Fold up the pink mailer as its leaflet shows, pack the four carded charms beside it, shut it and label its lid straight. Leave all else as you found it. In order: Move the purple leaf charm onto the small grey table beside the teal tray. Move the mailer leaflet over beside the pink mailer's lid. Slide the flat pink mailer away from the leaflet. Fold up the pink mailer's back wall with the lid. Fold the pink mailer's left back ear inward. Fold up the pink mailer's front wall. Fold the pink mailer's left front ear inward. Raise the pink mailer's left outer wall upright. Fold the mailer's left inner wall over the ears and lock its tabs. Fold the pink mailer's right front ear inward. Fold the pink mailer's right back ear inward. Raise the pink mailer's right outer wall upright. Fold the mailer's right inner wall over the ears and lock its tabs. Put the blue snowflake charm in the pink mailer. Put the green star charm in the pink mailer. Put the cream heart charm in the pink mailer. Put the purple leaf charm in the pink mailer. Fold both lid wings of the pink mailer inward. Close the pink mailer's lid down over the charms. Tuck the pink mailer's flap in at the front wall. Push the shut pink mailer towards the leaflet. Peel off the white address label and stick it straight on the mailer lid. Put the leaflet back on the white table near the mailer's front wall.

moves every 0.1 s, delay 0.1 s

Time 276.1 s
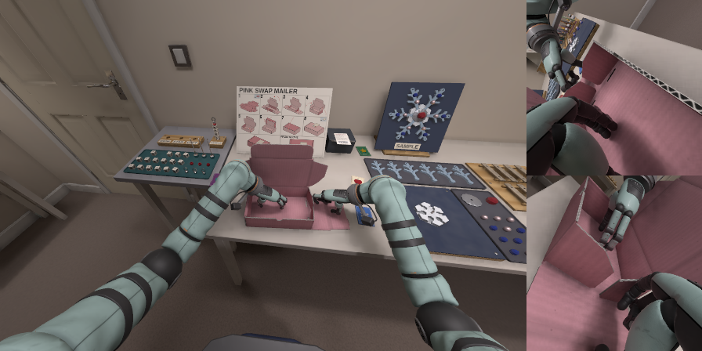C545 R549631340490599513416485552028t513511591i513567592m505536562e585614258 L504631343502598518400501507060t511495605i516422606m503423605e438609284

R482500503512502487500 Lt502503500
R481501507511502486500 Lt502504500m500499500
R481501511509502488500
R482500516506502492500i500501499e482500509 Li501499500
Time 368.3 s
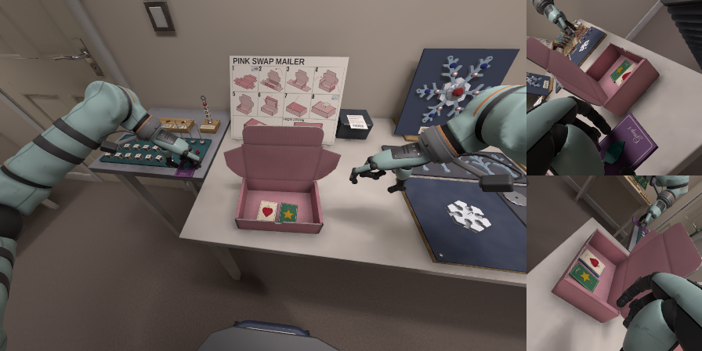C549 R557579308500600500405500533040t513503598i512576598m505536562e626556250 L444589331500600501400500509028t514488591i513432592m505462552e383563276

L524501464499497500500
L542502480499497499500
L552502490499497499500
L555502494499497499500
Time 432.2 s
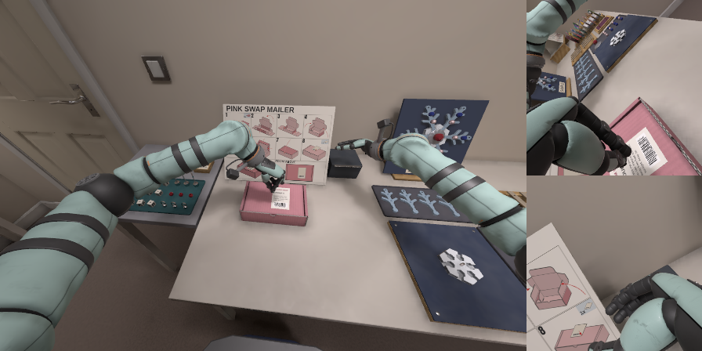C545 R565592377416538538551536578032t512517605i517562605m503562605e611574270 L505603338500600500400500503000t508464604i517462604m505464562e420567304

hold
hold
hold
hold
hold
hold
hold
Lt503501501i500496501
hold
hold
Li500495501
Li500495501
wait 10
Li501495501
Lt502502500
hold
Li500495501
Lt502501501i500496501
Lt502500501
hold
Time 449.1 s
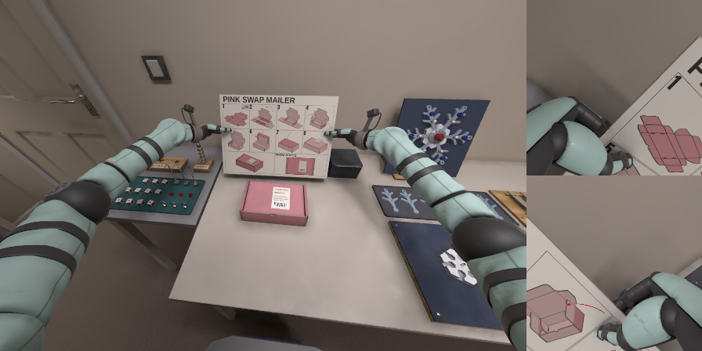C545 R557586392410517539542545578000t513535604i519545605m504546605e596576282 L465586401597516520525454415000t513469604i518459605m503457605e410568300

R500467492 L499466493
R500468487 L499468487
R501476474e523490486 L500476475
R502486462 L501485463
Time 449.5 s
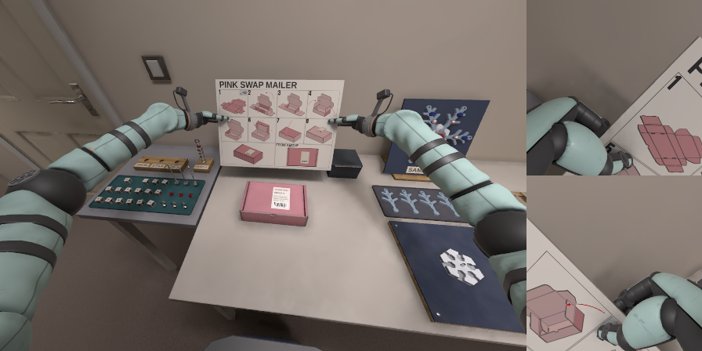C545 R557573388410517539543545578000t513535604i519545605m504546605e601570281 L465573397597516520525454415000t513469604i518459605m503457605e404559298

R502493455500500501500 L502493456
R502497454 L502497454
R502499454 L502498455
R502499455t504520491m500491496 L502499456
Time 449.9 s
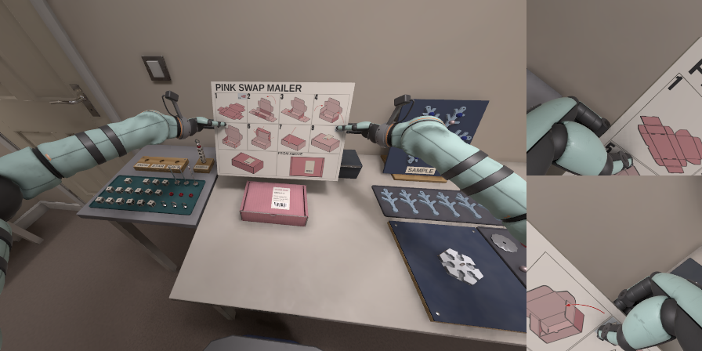C545 R558571370410517540543545578000t513535604i519545605m504546605e615568269 L465571379597516520526454415000t513469604i518459605m503457605e390551289

R502498455 L502499455
R502498454500500500500 L502498454
R502498454 L502498454
R502499454 L501499455500501501500
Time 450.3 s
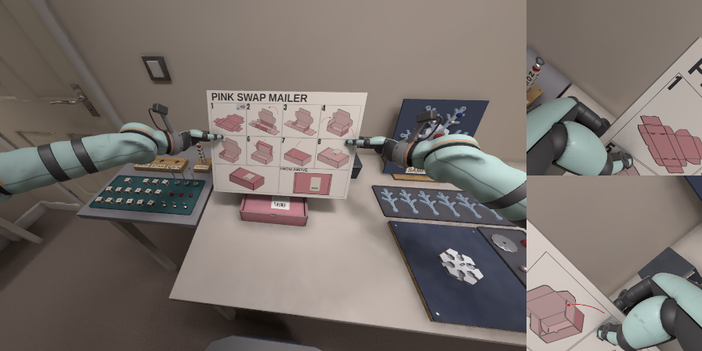C545 R559571351410517541543545578000t513535604i519545605m503546606e625566254 L466571360597516520525454415000t513469604i518459605m503457605e381545279

R502499455 L501499456
R502499458 L502498459
R501499473 L501498474
Rt505521491m501490495 L500499490
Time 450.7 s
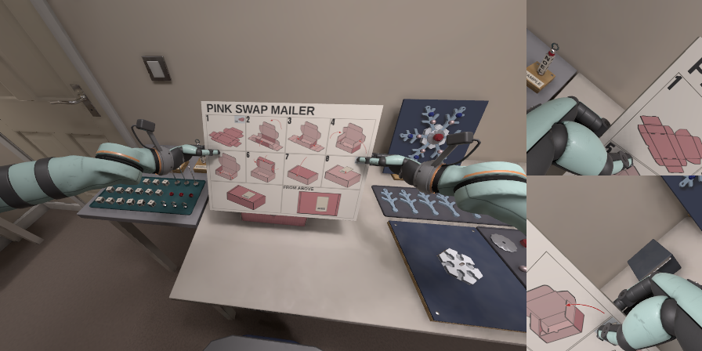C544 R559571333410517540543545578000t513535604i519545605m503546606e632560239 L467571343597517519525454415000t513469604i518459605m503457605e374544269

R500499499
hold
hold
hold
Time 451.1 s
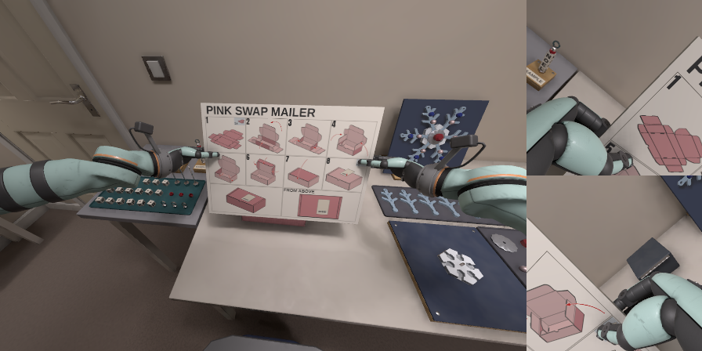C545 R559571332410516540543546578000t513535604i519545605m502546606e632559237 L467571342597517519525454415000t513469604i518459605m503457605e374544267

B496500500
B486498500
Lt503478490m501507496 B471496500
B458495500
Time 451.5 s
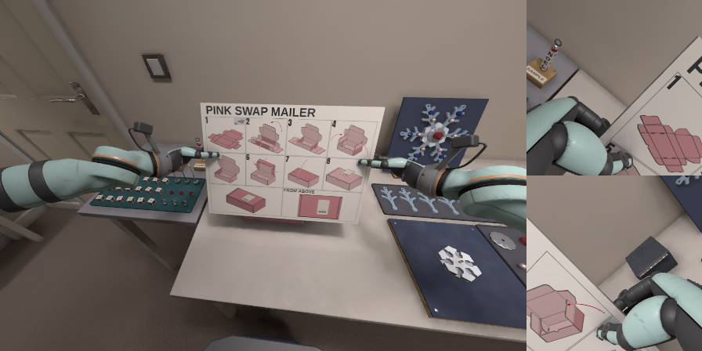C545 R559571331410517540543546578000t513535604i519545605m502546606e632558236 L467571341597517519524454415000t513469604i518459605m503457605e374543267

B449494499
B445493499
B446493499
B454494500
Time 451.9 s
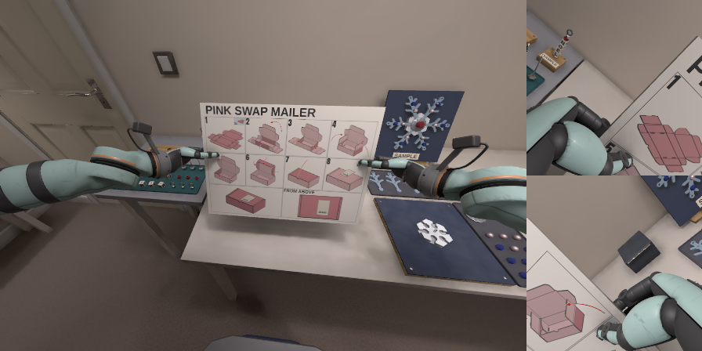C544 R559570332410516540543545578000t513535604i519545605m502546606e632559240 L467570342597517519524455414000t513469604i518458605m503457605e374544271

B465496500
Ri497486493m502489494 B479498500
hold
hold
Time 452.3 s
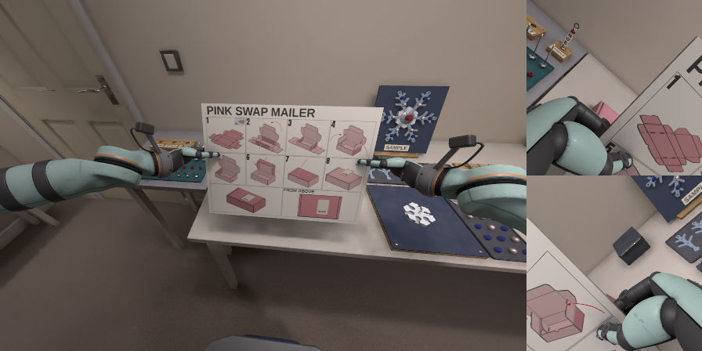C544 R559571333410516540543545578000t513535604i518545605m504546606e632560240 L467571343597517519525455414000t513469604i518458605m503457605e374545271

Ri500487494m500490494
hold
hold
hold
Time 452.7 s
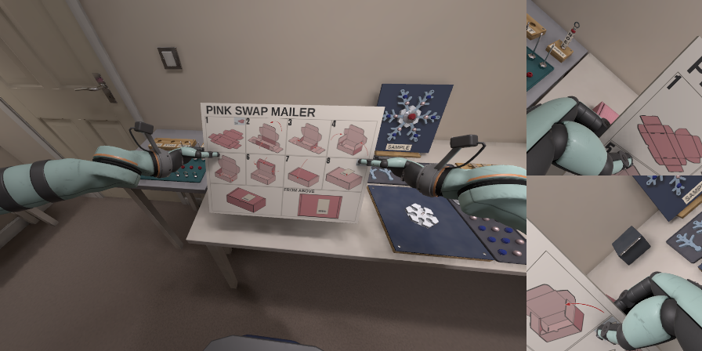C545 R559571332410516540543546578000t514535604i518545605m506546605e632559236 L467571342597517519524454415000t513468604i518458605m503457605e374544267

hold
Ri498486493m498490495
hold
hold
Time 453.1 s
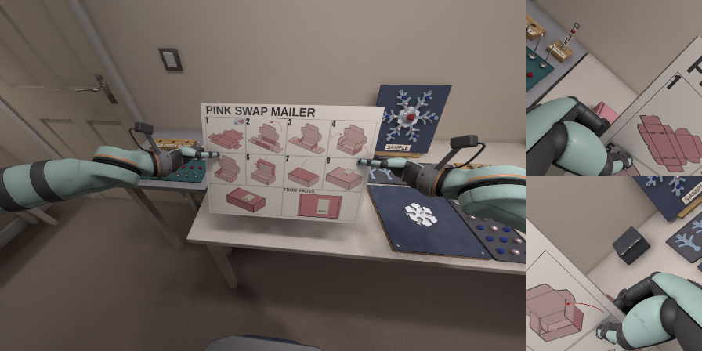C545 R559571332410516540543546578000t514535605i522545605m505546605e632559237 L467571342597517519525454415000t513469604i518458605m503457605e374544268

R500509492t503521490i493484492 L499510492
R499521488 L499521488e497522497
R499525490m501489494 L499524489e496529496
R499524494i496485493 L499524493500499500500e498530497
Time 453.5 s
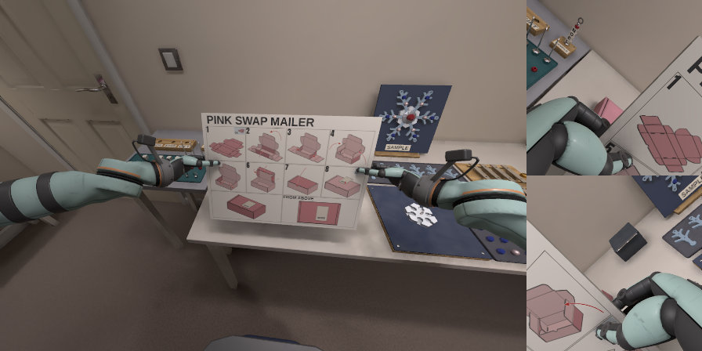C544 R559577330410516540543546578000t514535605i520545605m503546605e632562235 L467577340597517519525454415000t512468604i518459605m503457605e373548267

R500523497 L499524497e500530498
R500522498i498486494 L500523499e501529498
R500521498t506520491i501488495 L500521499t504478490e502527498
R500518499 L499517499e502524497
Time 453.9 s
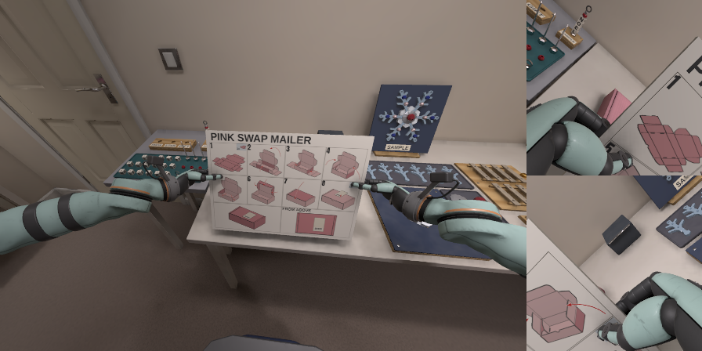C545 R559588329410516540543545578000t513535604i517545605m503546605e631570233 L467588339597516519525454415000t512469604i518458605m503457605e373561265

R500513500499500500500i498486493 L500513499e503519499
R501509501498501500500 L500509501499499501500e503513501
R501507503496501500500 L500507504497499501500e504507505
R501506506495500500500 L500506507495499501500e504501508
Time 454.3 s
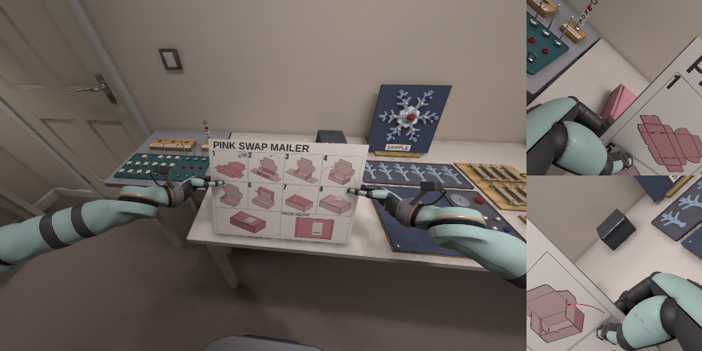C545 R559595329410517540543547577000t513535604i518545605m503546605e630574233 L467594339597517519525453415000t513469604i518458605m503457605e373568264

R501503504496500500500 L500503505e503499506
Le502500503
R500498498
hold
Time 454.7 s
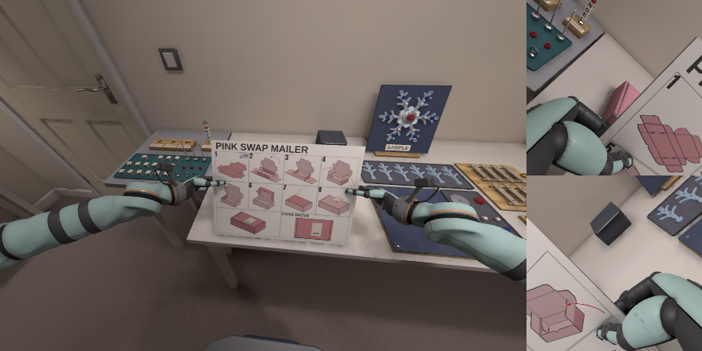C545 R559597331410519539543551575000t513535604i518545605m503546605e630573235 L467596341597518518525450417000t513469604i518458605m503457605e375568266

hold
hold
L499499500
R501499500 L499499500
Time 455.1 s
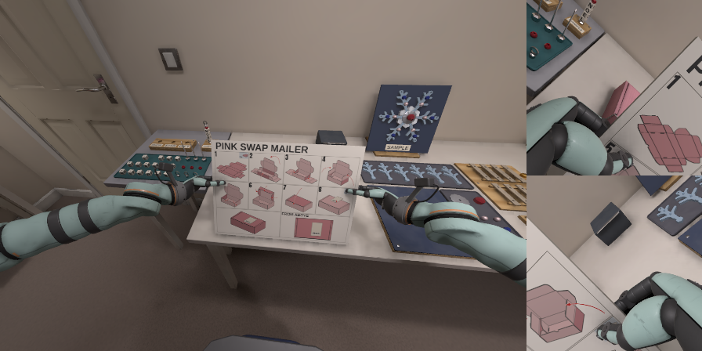C545 R559596331410519539543551575000t513535604i518545605m503546605e630573235 L467596341597518518525450417000t513469604i518458605m503457605e374568267

hold
hold
hold
R500498498t502510496i499493497m501494497 L499499499500500500500t502488496i499507497m501503498
Rt501500500i500499500m500499500 Lt500499500i500501500m500501500
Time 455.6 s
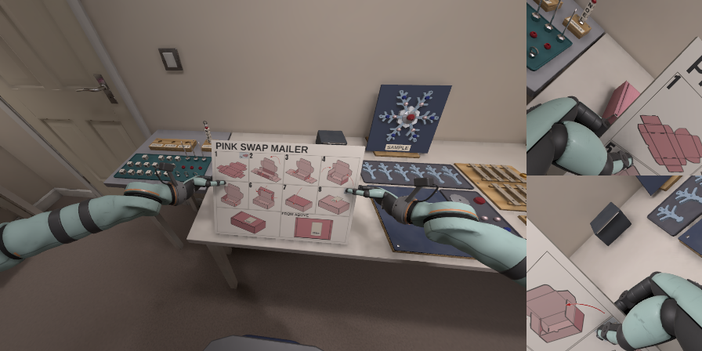C545 R559597331410519539543551575000t513535604i518545605m503546605e630573235 L467597341597518518525450417000t513469604i518458605m503457605e375569267

Rt500499500i500501500m500501500 Lt500501500i500499500m500499500
Rt500499500i500502500m499502500 Lt500502500i500499500m499498500
Rt500498500i500502500m500502500 Lt500501499i500499499m500497499
Rt501497500i500502500m500503500 Lt501501499i500495500m500496500
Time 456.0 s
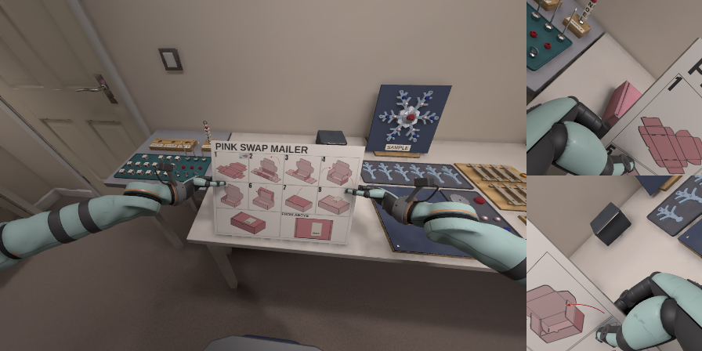C545 R559597331410519539543551575003t513533605i517548605m503549606e630573235 L467597341597518518525450417004t512473605i519457606m503455605e375568267

Rt500490499i500509499m500508499 Lt501506499i500488499m500490500
Rt500486500i500513500m500512499 Lt501513500i500478498m500486501
Rt500482500i500517500m500514499 Lt500518500i499475497m500482501
Rt500481500i500518500m500516500 Lt500519500i499478499m500484500
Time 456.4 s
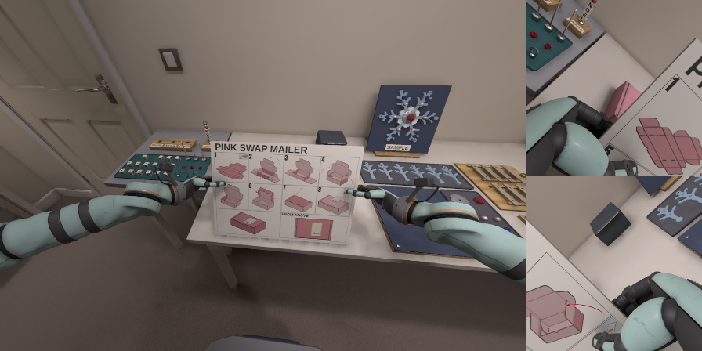C544 R559597331410519539543551575021t513523604i517557605m503557605e630573235 L467597341597518518525450417023t513480604i518445605m503445605e375568267

Rt500481500i500519500m500519500 Lt500518500i499482501m500482500
Rt500481500i500519500m500520500 Lt500515501i500485501m500480500
Rt500481499i500518499m500520500 Lt500516499i500484500m500479500
Rt500485499 Li500488499m501484500
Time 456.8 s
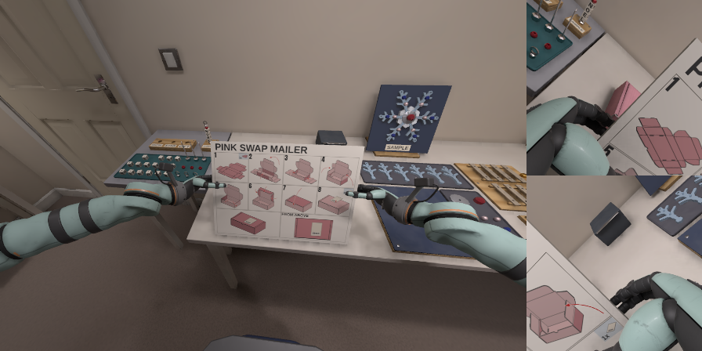C545 R559597331410519539543551575066t513501605i518580606m503579605e630573235 L467597341597518518525450417067t513502605i518421605m503422606e375568267

Lt500507498
hold
hold
Rt500499500 L500498499
hold
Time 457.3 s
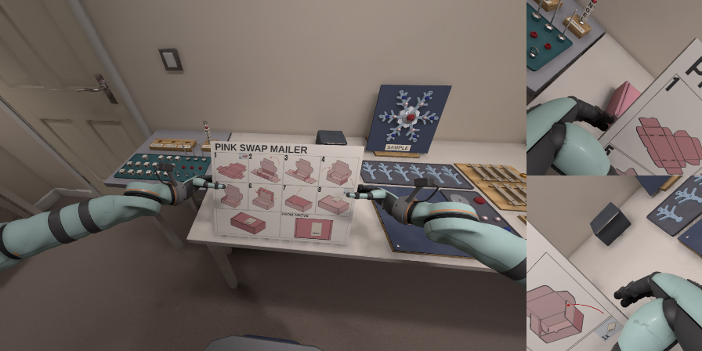C544 R559597331410519539543551575080t513489603i518589604m503589605e630573235 L467597342597518518525450417081t513511603i518411604m504410606e375568267

hold
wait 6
R502498499500500499500 L498498499500500501500
R506498499500500497500 L494498499500499503500
R510497498500501495500 L489497500501499505500
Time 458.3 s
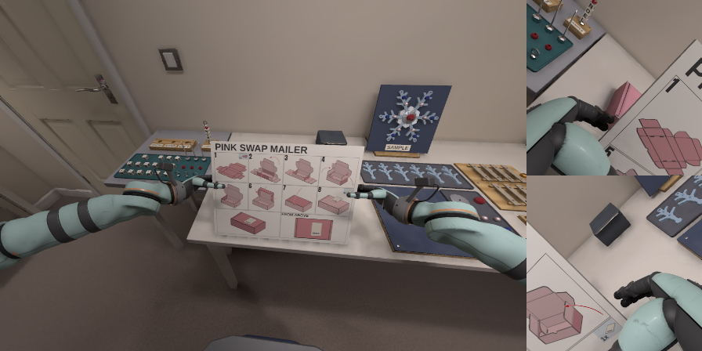C545 R560597331410520539544551575080t513489603i518589604m503589605e630573235 L466597342596520519526450418081t513511603i518411604m504410606e374568267

R515496497500502492500 L484496500501498508500
R521494495500502488500 L479494500502497511500
R526492493499503486500 L473492499503497514500
R530489489500504484500 L469489496503497516500
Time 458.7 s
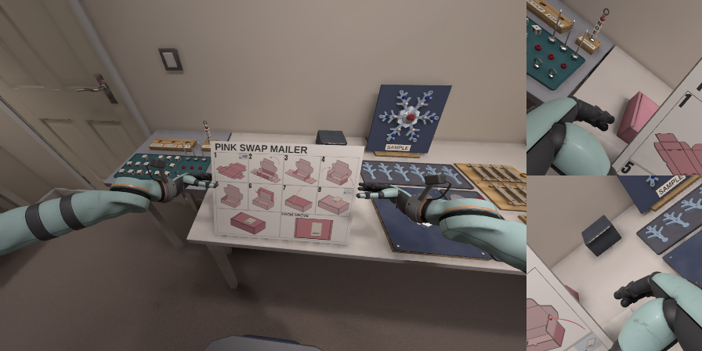C545 R568595330415533541552544573080t513489603i518589604m503589605e632566233 L458595342592532523536456417081t513511603i518411604m504410606e372561265

R532485485501503482500 L466485493504497517500
R531483481501503482500 L466483488505497517500
R529481478501504483500 L468482484505497517500
R523482478501503486500 L473482483504497514500
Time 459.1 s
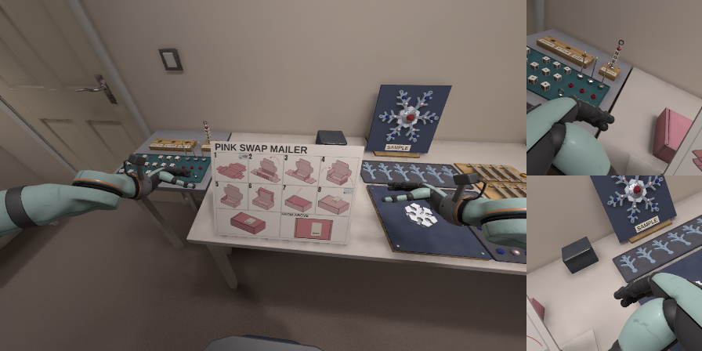C544 R583590324429553546566527570080t513489603i518589604m503589605e634548225 L443590339580553530549473417081t513511603i518411604m504410606e369545257

R514485480501502488500e480433492 L480484483504498511500
R507489485501501492500e482452496 L488490488503499507500
R504494492 L495496495
hold
